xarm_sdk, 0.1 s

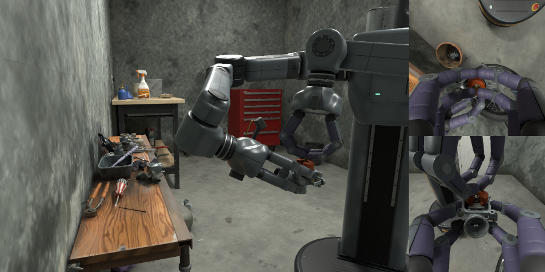R 527 -234 120, -55 71 -43, 77 64 8, 53, tips 22 -36 175, 22 36 175, -22 11 174, -22 -16 174. L 488 -215 159, 8 -9 -99, -1 100 -9, 0, tips 22 9 154, 22 -8 153, -22 -11 156, -22 10 156. Camera 1171 -130 337, -86 -47 -18, -48 88 0
right.set_servo_cartesian([527.2, -234.1, 120.3, 169.9, -63.8, 138.9])
right.set_gripper_position(296)
right.move_thumb(22.5, -36.2, 175.4)
right.move_index(22.1, 35.7, 174.6)
right.move_middle(-22.1, 11.0, 174.1)
right.move_ring(-22.1, -16.4, 173.6)
left.set_servo_cartesian([487.8, -215.1, 158.8, -174.9, 4.6, -179.2])
left.set_gripper_position(0)
left.move_thumb(21.9, 9.1, 153.9)
left.move_index(22.1, -7.6, 153.4)
left.move_middle(-22.1, -10.5, 156.2)
left.move_ring(-22.1, 10.1, 156.0)

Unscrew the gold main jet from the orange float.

right.set_servo_cartesian([526.9, -233.5, 121.3, 169.9, -63.8, 138.9])
right.set_gripper_position(213)
right.move_thumb(21.4, -11.5, 167.6)
right.move_index(29.1, 3.6, 163.6)
right.move_middle(-16.1, -2.0, 169.2)
right.move_ring(-21.1, -9.4, 171.6)
left.set_servo_cartesian([490.0, -225.0, 159.6, -173.2, 2.1, -154.1])
left.set_gripper_position(15)
left.move_thumb(21.7, 11.1, 155.2)
left.move_index(22.1, -10.7, 154.8)
left.move_middle(-22.1, -7.7, 154.1)
left.move_ring(-22.1, 6.8, 154.9)
